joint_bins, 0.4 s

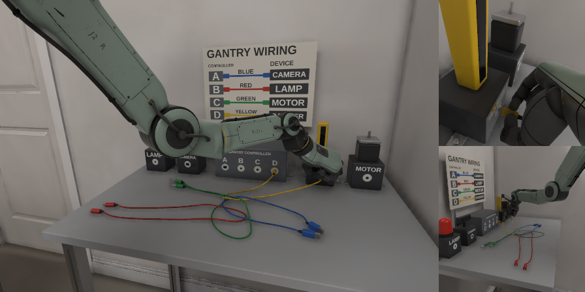R joints 36 28 61 -20 -49 67, 656 -449 35, 42 2 -91, 6 -100 1, 0, tips 23 41 129, 25 67 132, 8 54 76, -14 51 68. Torso joints 726. Base. Camera -196 -396 398, 90 31 -29, 32 -95 -3

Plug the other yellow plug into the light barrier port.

128 129 127 128 128 128 0 128 130 126 128 125 126 128 128 127 128 128 128 128 128 128 128
